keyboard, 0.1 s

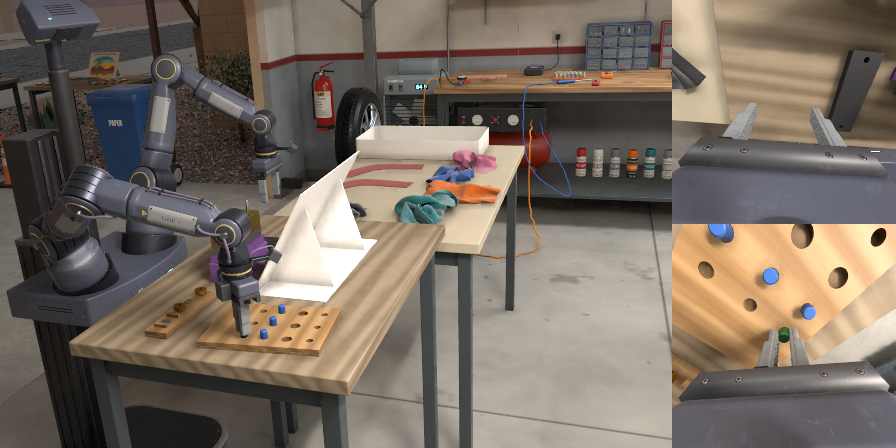R -242 685 1345, 0 100 0, 53 0 -85, 14. L -241 611 2073, 0 100 0, -34 0 -94, 74. Base. Camera 723, -2 33 94, 100 6 0

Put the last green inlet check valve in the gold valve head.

R> r6 x14
